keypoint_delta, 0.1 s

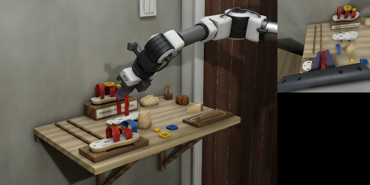R -60 330 1162, -50 72 48, 68 -1 73, 15. Base. Camera 1328, -1 27 96, 100 3 0

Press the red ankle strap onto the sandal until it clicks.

R460500450518500521500500497 B500500500
